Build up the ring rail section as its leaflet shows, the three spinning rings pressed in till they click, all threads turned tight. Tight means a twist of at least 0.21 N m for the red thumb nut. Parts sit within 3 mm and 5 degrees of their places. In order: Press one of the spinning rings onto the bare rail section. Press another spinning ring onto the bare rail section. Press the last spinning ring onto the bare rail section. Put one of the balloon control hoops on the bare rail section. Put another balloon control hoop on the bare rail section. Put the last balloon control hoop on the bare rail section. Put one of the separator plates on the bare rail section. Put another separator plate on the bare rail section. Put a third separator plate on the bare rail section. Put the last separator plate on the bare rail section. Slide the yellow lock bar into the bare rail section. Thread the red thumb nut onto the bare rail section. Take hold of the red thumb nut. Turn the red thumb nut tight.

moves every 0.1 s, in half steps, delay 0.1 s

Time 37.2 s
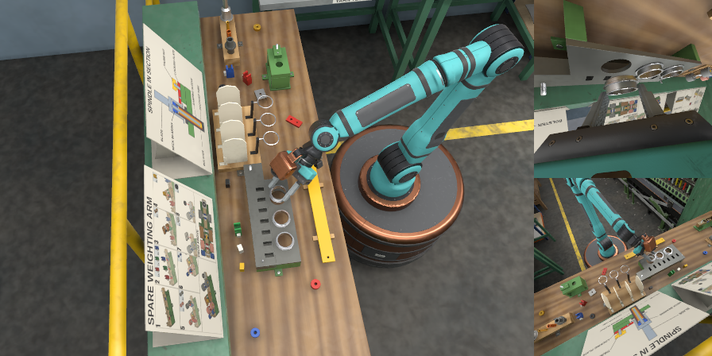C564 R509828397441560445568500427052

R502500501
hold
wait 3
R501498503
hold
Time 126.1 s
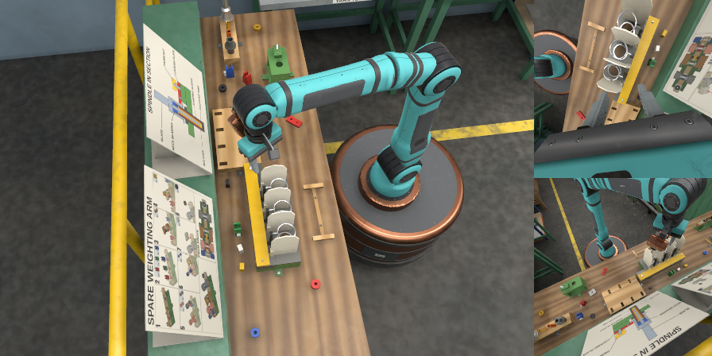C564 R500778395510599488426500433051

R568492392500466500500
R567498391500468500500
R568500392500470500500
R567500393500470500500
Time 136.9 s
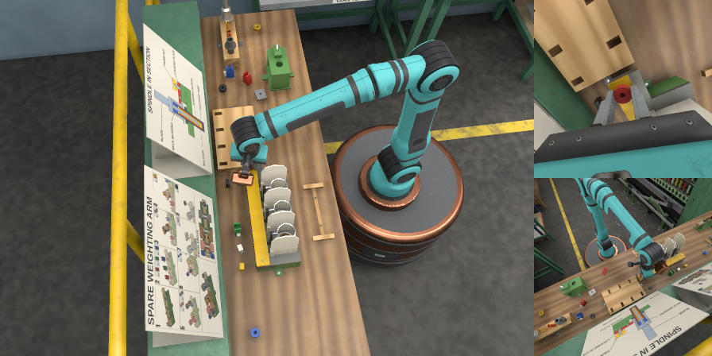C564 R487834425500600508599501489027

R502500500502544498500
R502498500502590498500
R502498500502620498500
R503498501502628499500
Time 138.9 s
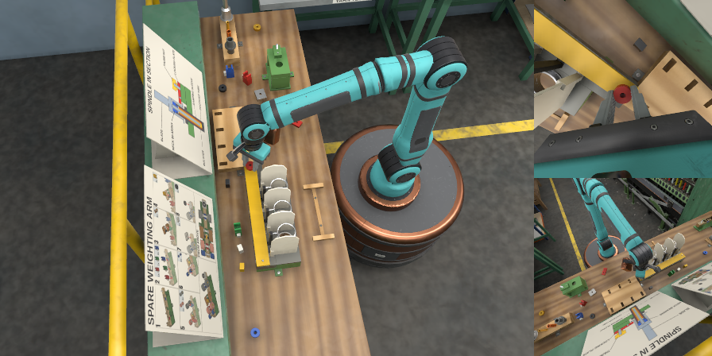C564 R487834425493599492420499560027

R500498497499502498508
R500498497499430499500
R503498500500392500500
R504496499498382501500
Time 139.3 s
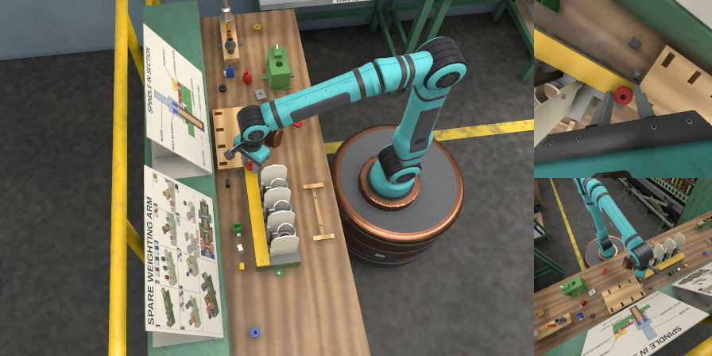C564 R487835425494599491417500556035

R504496500500380500500
R500496500500378500500
R502498500500378500500
R502498500500378500500
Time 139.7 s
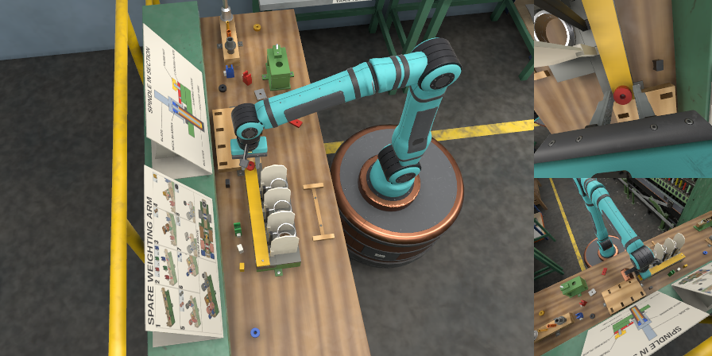C564 R487834425502599490402500480035

R504498501499376502500
R502498501499374502500
R503498500500372500500
R502498499500372500500
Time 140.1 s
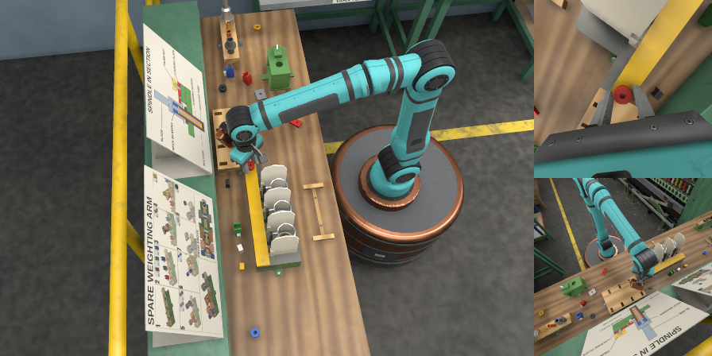C564 R487834425509599495458500409035

R504496498500372500500
R504496499500372500500
R502496500500372500500
R501498502500372500500
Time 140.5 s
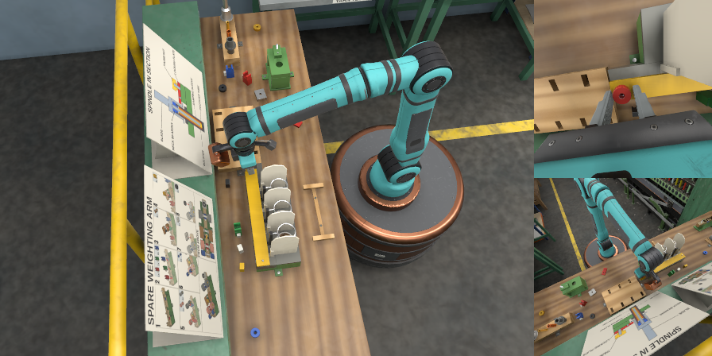C564 R487834425510599503531500405035

R502498501499372502500
R503498500499372502500
R503496500500378500490
R503498501500448500500
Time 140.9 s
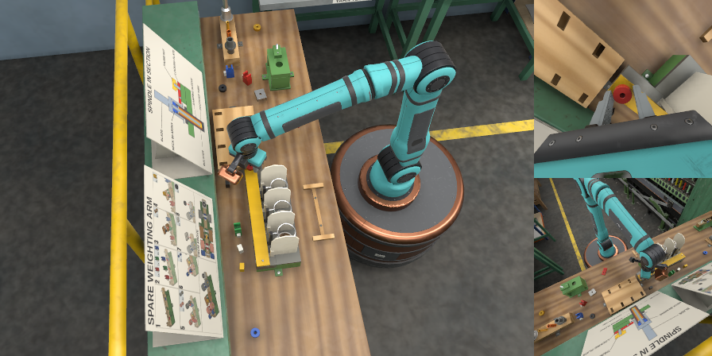C564 R487834425503599510595500469035

R502498499500538500500
R500498500500604500500
R500498500500626500500
R503498501500630500500
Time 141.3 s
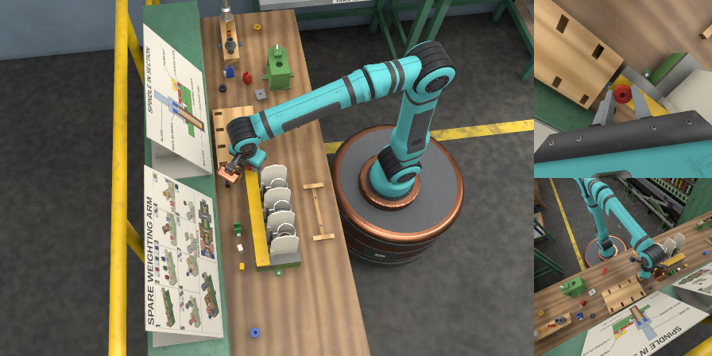C564 R487834425506599508579500439029

R503498500500630500500
R503498500500628500494
R503498499500628500500
R502498498500628500500
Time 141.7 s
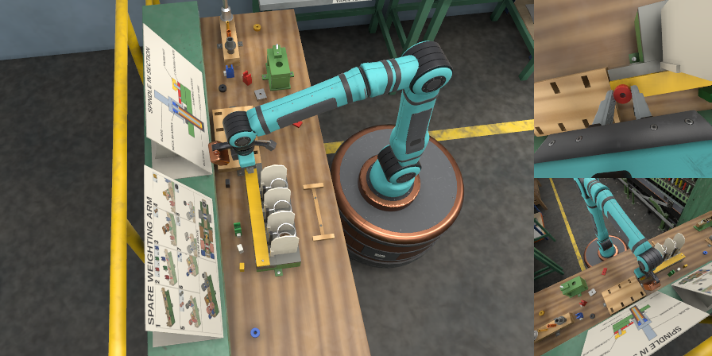C564 R487834425510599500506500400029

R504498498500630500500
R503498497500628500500
R504498498500626500500
R503498498500624500500
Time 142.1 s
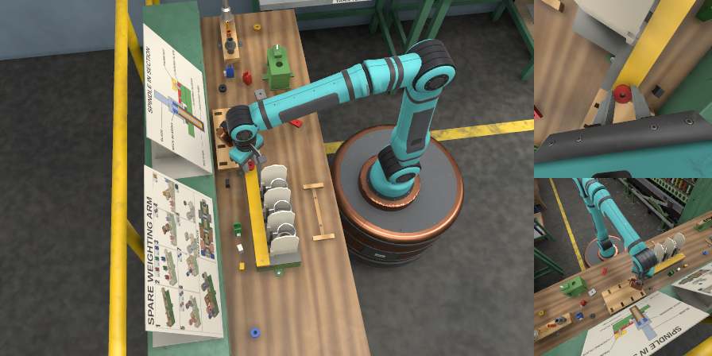C564 R487834425507599492428500430029

R503498497500622500500
R502498496500622500500
R503498497500620500500
R502498498500618500500
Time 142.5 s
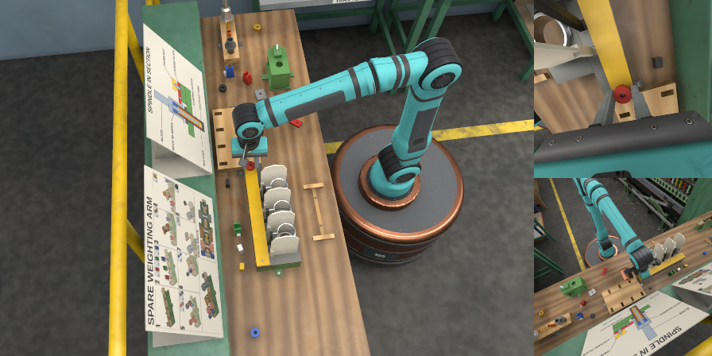C564 R487834425499599490400500504029

R502498498498616500500
R501498497498614501500
R501498497498588501510
R500496497500512500506
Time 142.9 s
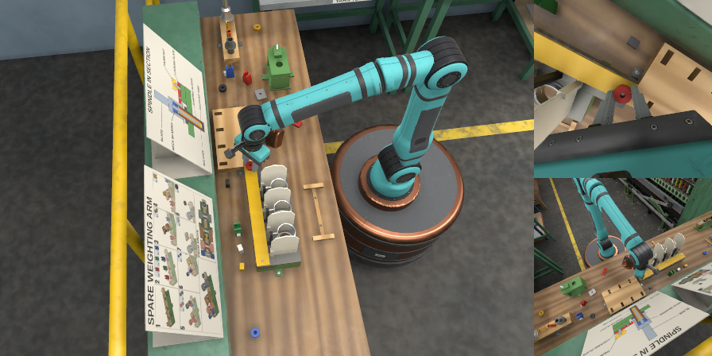C564 R487834425492599493431500572029

R500496497500436500500
R503498500500392500500
R503498500498382501500
R504496500500380500500
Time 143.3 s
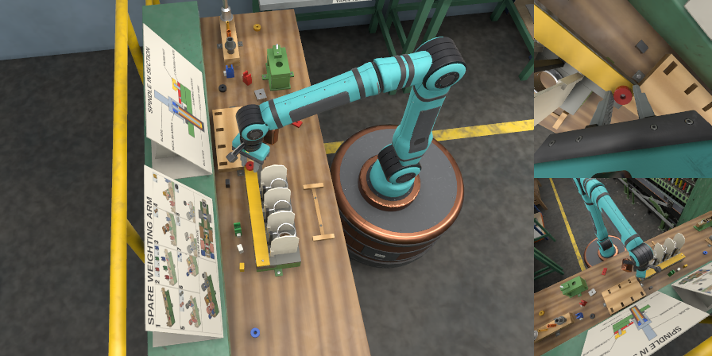C564 R487834425497599490405500531035

R502496499500378500500
R502498500500378500500
R502500500500378500500
R502498501499378502500
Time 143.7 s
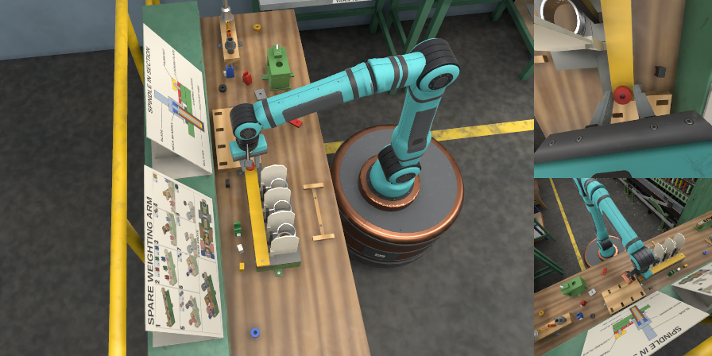C564 R487834425504599490407500462035

R504496500500374500500
R504498501500372500500
R503498500500372500500
R502498499500372500500
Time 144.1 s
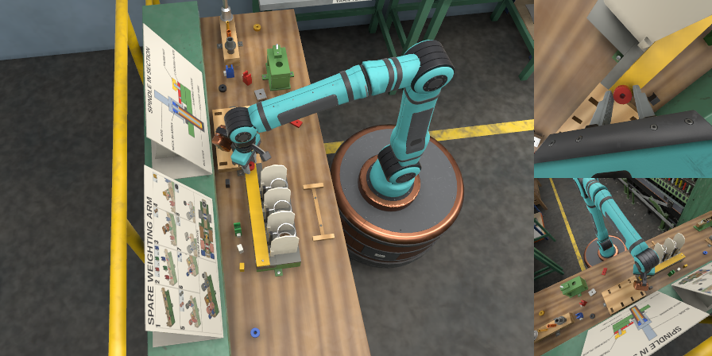C564 R487834425510599496466500406035

R502496500500372500500
R502498500500372500500
R502498500500372500500
R503498499500372500500
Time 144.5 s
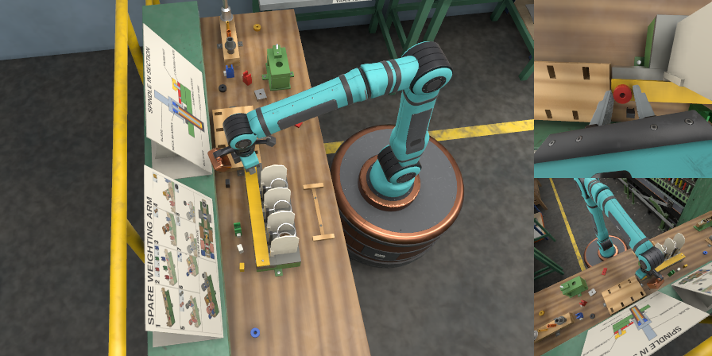C564 R487834425509599505548500412035

R503496500499372502500
R501496501499372501500
R503496501500404500500
hold
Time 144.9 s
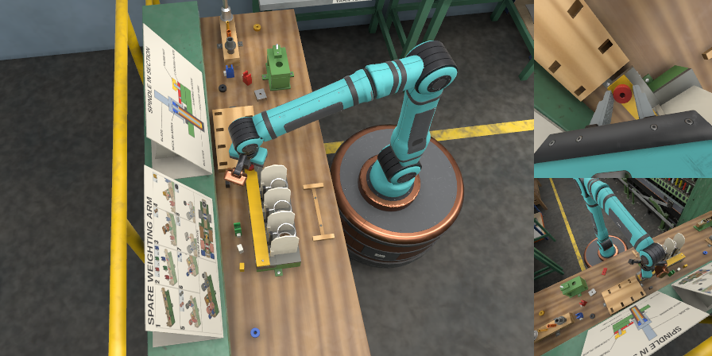C564 R487834425502599510597500477035

R502500500500486500500
hold
hold
R502496500500502500500
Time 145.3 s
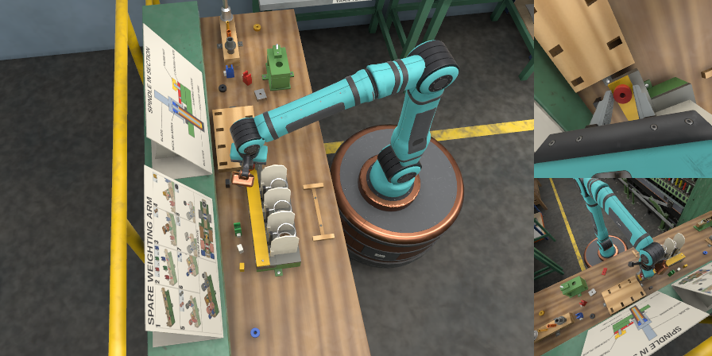C564 R487834425501599510599500490035

hold
hold
R502498500500548500490
R502498500500594500500
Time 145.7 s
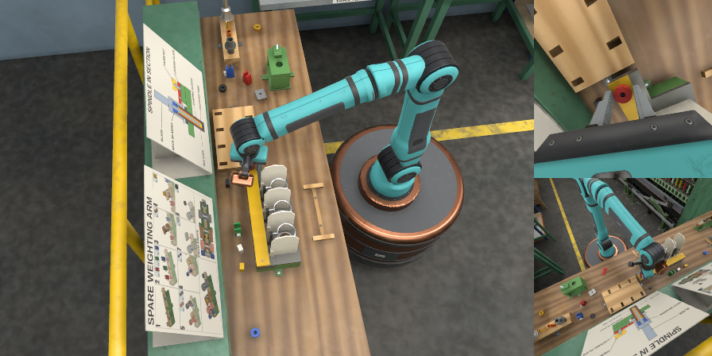C564 R487834425501599510599500487031

R502498500500624500500
R503498501500628500500
R503498501500630500494
R503498500500628500500
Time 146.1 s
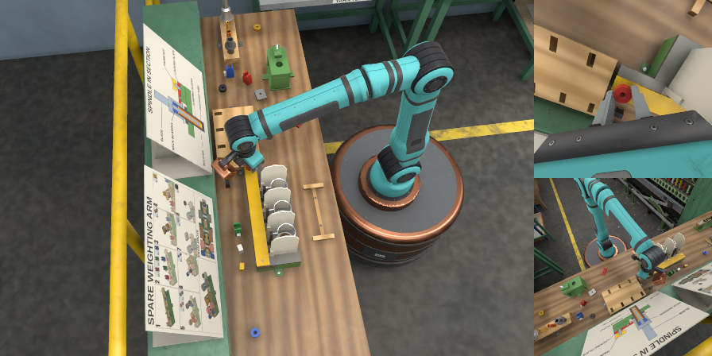C564 R487834425508599506561500420029

R503498499500628500500
R504498500500628500500
R504498499500628500500
R504498498500628500500
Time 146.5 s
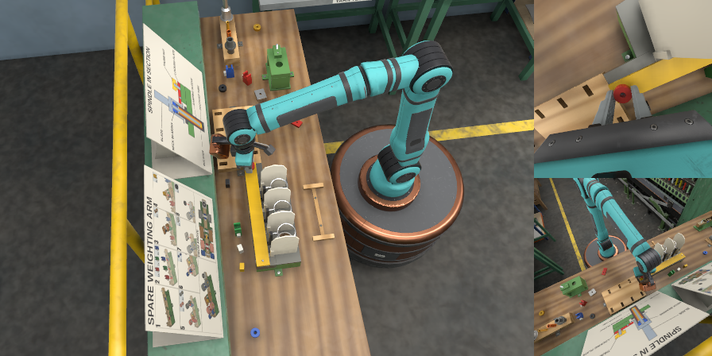C564 R487834425510599496470500405029

R504498499500628500500
R504498498500626500500
R503498497500624500500
R502498497500622500500
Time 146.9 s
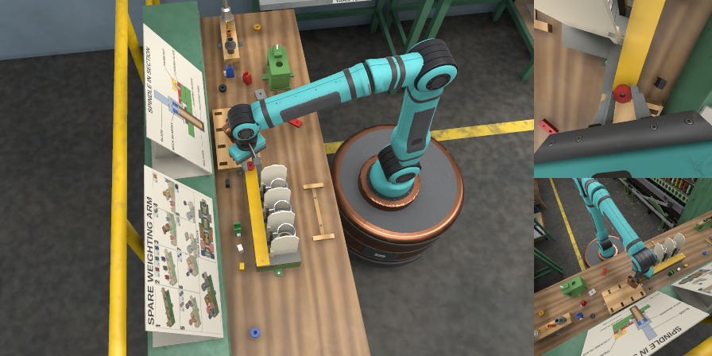C564 R487834425504599490409500459029

R504498497500622500500
R503498497500620500500
R502498496500618500500
R502498498498616500500
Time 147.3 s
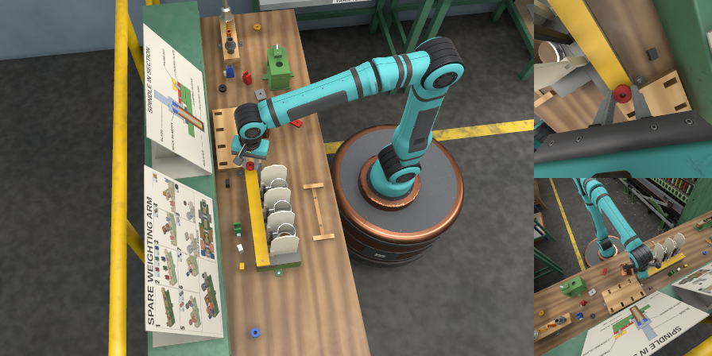C564 R487834425497599490404500528029

R501498497498614501500
R501498497498574501510
R500498497499494501506
R501498498500424500500
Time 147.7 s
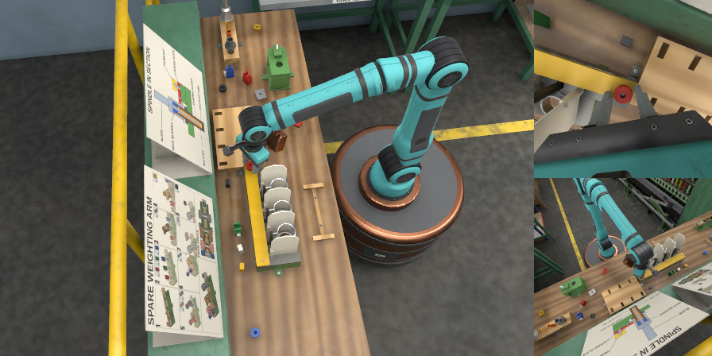C564 R487834425492599493433500574037

R503496500500388500500
R503496500500382500500
R503496501500380500500
R502498499500378500500
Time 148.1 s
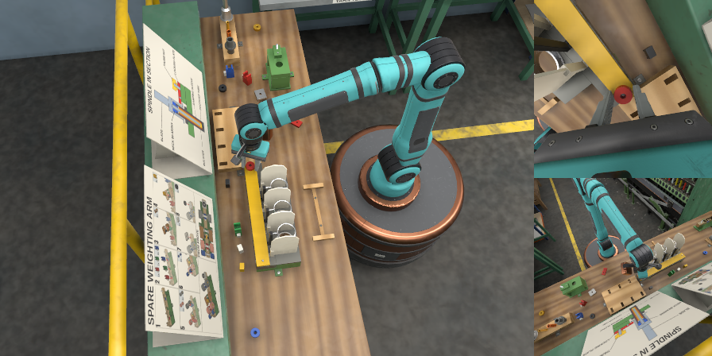C564 R487834425498599490402500518035

R502498500500378500500
R502498500500378500500
R502496501500376500500
R503498499500374500500
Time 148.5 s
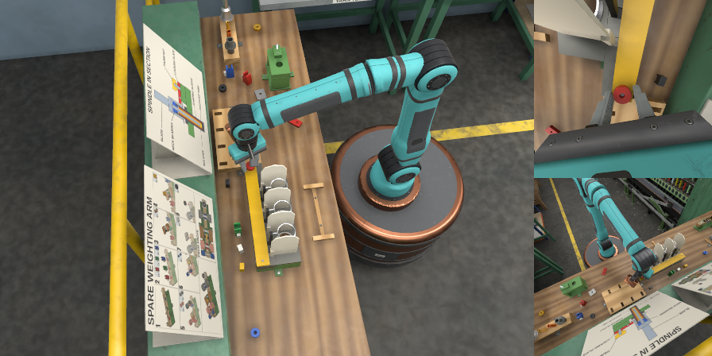C564 R487834425507599492426500433035

R503498500500372500500
R503498501498372501500
R504496498498372501500
R504498499500372500500
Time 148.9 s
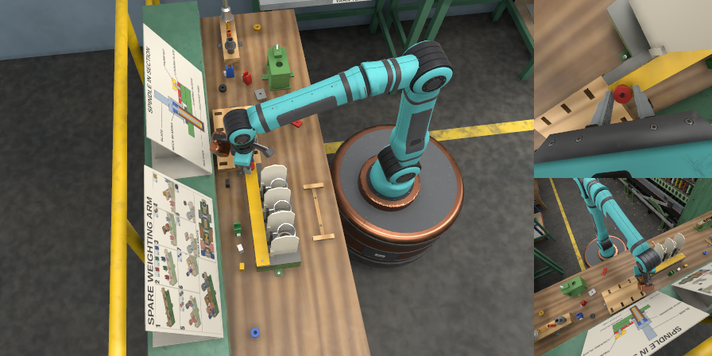C564 R487834425510599499491500400035

R502498500500372500500
R502498500500372500500
R502496501500372500500
R503496500500372500500
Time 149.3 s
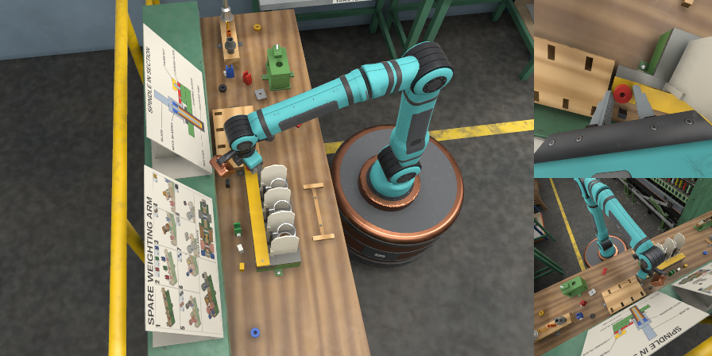C564 R487834425508599507569500427035

R501496502498382501490
R503498501500456500500
R502498499500546500500
R502498500500610500500
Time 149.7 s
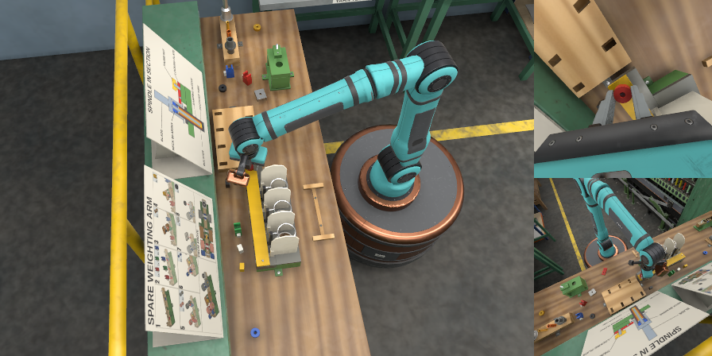C564 R487834425503599510596500472028

R502498499500628500495
R503498501500630500500
R503498500501628501500
R503498499502628501500
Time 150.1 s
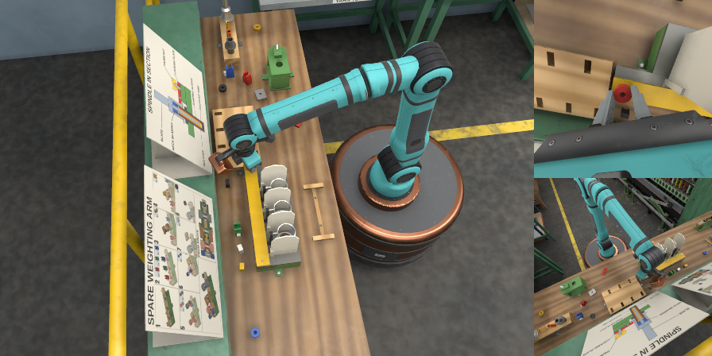C564 R487834425510599503535499406028

R504498500500628500500
R504498499500630500500
R504498498500630500500
R504498499502628499500
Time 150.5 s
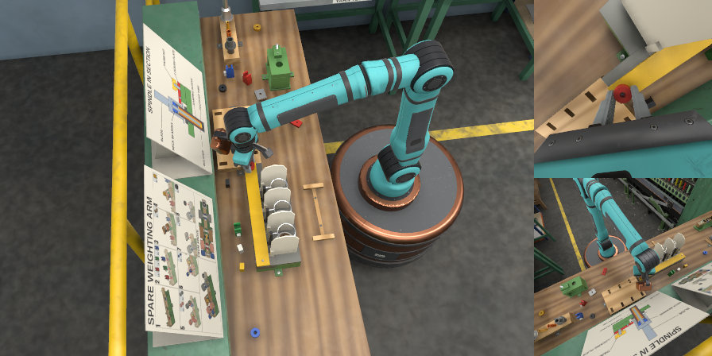C564 R487834425509599495461499408028

R504498498500624500500
R503498497500614500500
R502498497500586500500
R501498498501560498500
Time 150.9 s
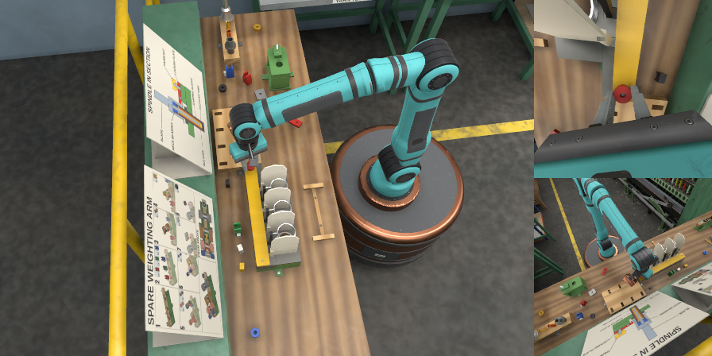C564 R487834425503599490407499463028

R502498501500544500500
R502498501500540500500
R502498500500540500500
R502498500500540500500
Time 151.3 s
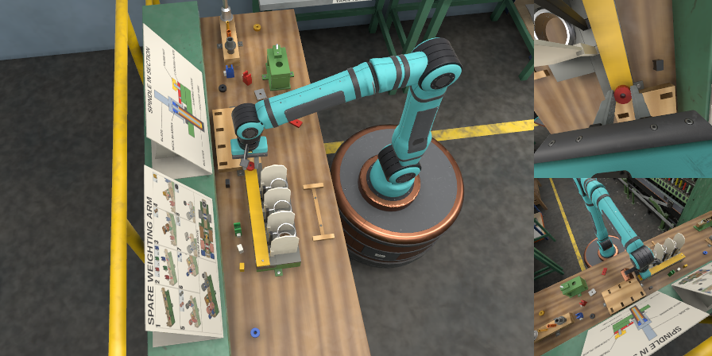C564 R487834425500599490400500496027

R502498500500540500500
R502498500500538500500
R502498500500538500500
R502498500500538500500
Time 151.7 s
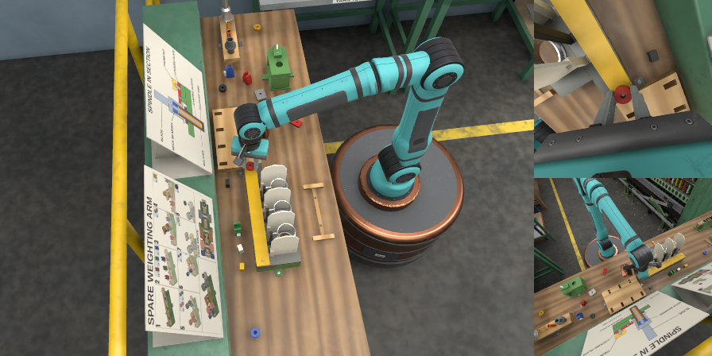C564 R487834425498599490402500519027

R502498500500538500500
R502498499500538500500
R502498499500538500500
R502498499500556500500
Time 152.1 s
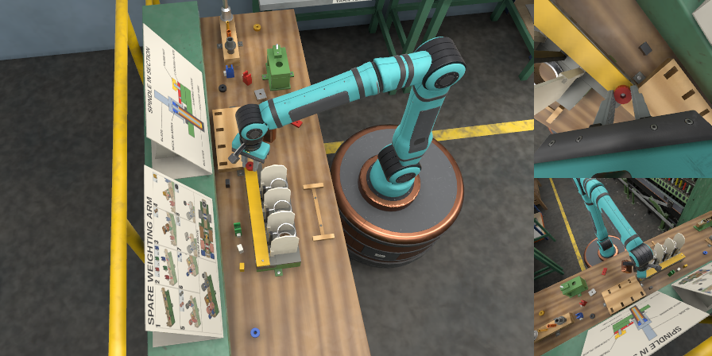C564 R487834425495599491410500543027

R503498501500582500500
R503498501500578500510
R503498500500510500508
R503496500500436500500
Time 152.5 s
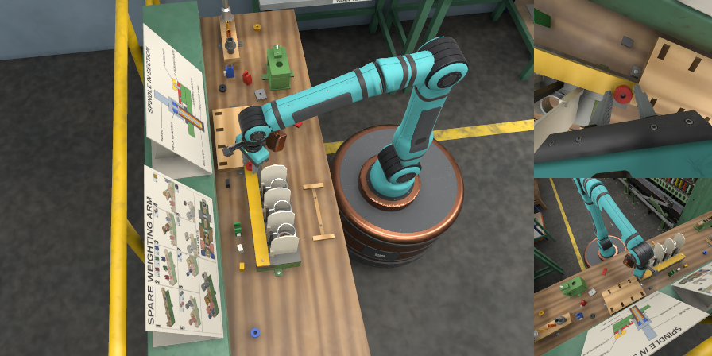C564 R487834425492599494437500578037

R503498500500392500500
R502498499500382500500
R502498499500380500500
R502496499500380500500
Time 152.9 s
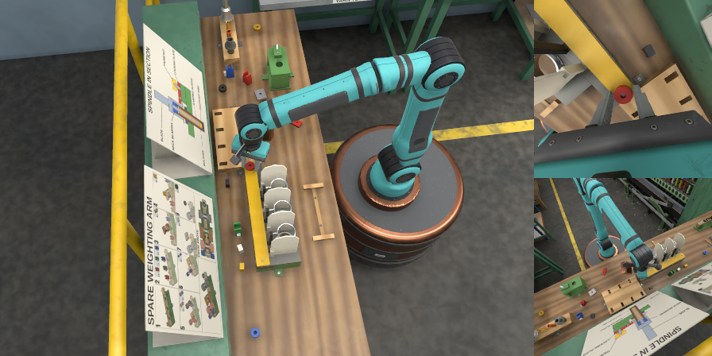C564 R487834425497599490402500522035

R502498502500378500500
R504498500500378500500
R502498501500376500500
R503496499500374500500
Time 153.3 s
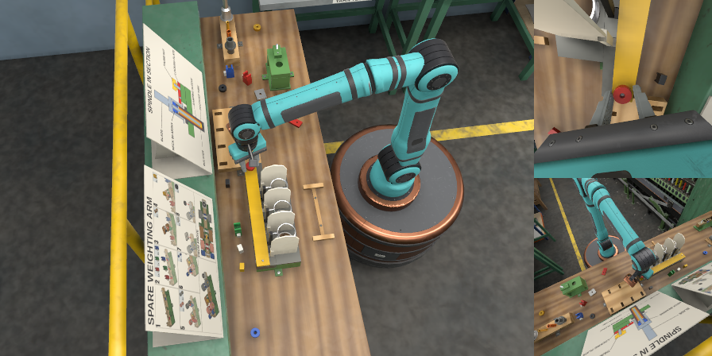C564 R487834425506599492417500444035

R503498500500372500500
R503498500500372500500
R503496501500372500500
R502496500500372500500
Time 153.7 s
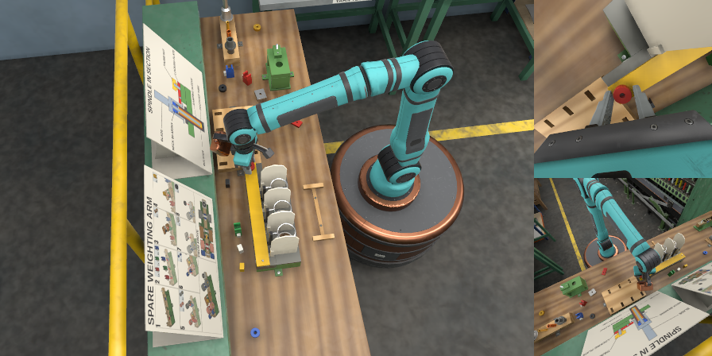C564 R487834425510599499487500401035

R502498500498372500500
R502498500500372500500
R502498501500372500500
R503496500500372500500
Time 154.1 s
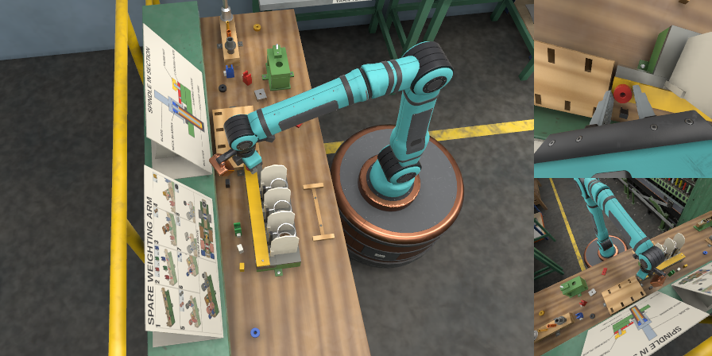C564 R487834425508599507566500425035

R503498500500374500500
R503496501500406500500
R502498499500450500500
hold
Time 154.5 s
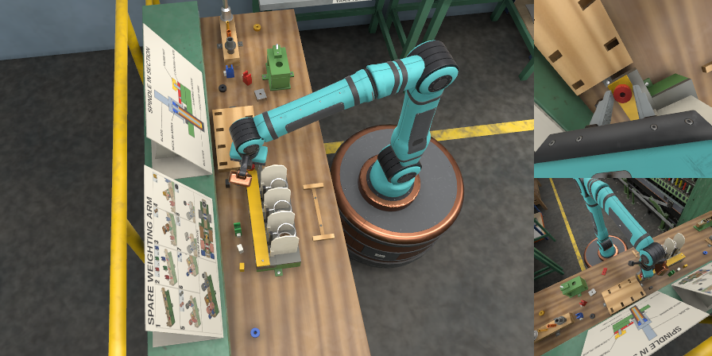C564 R487834425501599511599500487035

hold
hold
R502498500500548500490
R502498500500596500500
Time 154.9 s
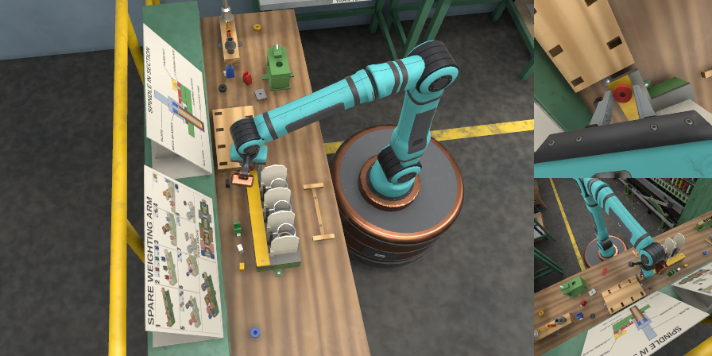C564 R487834425501599510599500488035

R502498500500626500500
R503498501500630500500
R503498501498630501495
R503498500499628501500
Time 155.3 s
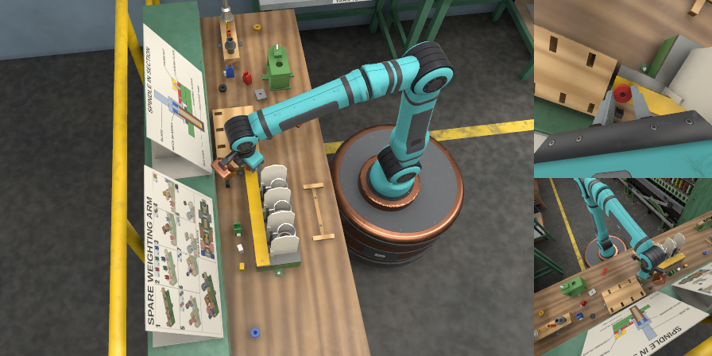C564 R487834425509599506560500420028

R503498499500628500500
R504498499500628500500
R504498499500628500500
R504498498500628500500
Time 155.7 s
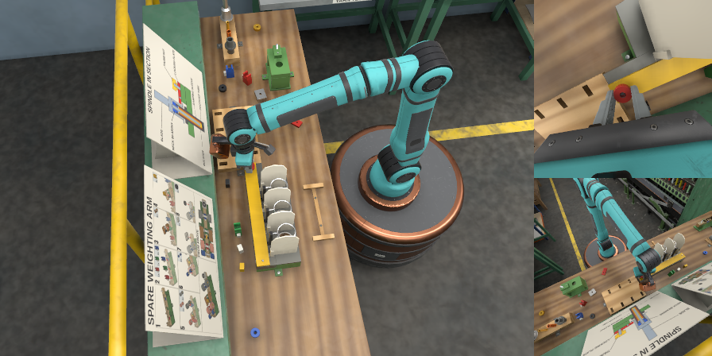C564 R487834425510599497480499402028

R504498499500628500500
R504498498500626500500
R503498497499624498500
R502498497498622499500
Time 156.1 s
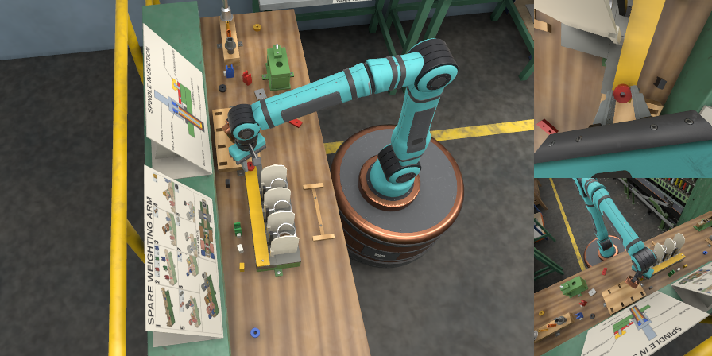C564 R487834425504599491413499450028

R504498497498622499500
R503496497500620500500
R502496498500618500500
R502496498500616500500
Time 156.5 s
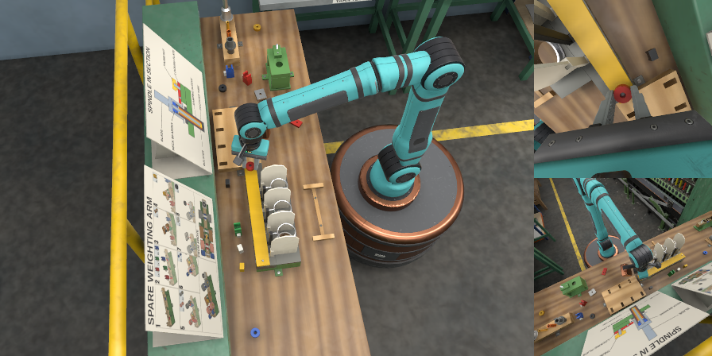C564 R487834425496599490404499528028

R501496497498614501500
R502496499497574499510
R503496497497494500507
R503498500500424500500
